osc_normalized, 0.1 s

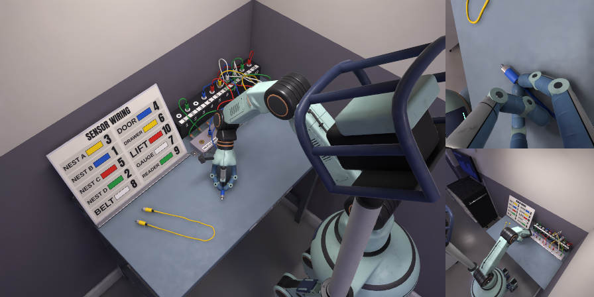R 418 143 12, -41 50 -76, 48 -59 -65, 14, tips 0 28 101, 8 2 143, -9 2 143. Base. Camera -89 673 1240, 41 -43 -80, -72 -70 0

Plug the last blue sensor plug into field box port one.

[-0.001, 0.000, 0.040, 0.000, 0.000, 0.000, 1.00, 0.000, 0.000, 0.000, 0.000, 0.000, 0.000, 0.000, 0.000, 0.000, 0.000, 0.000, 0.000]
